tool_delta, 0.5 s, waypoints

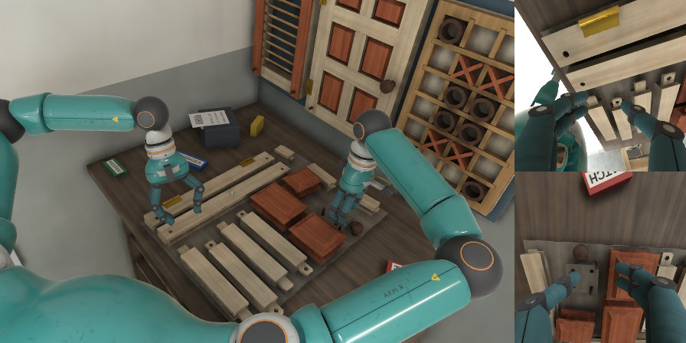R 246 645 627, -1 100 -1, -65 -2 -76, 50, tips 0 -38 146, 12 29 147, -12 29 147. L -136 650 610, 22 94 -25, 92 -12 38, 46, tips 0 38 146, 12 -25 147, -12 -25 147. Base. Camera 742, 4 65 76, 100 -6 0

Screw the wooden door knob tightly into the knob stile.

R525468511501501484478t500519497i500490498m500490498 L499499499501499501471t500480497i500514497m500514497 B500500500
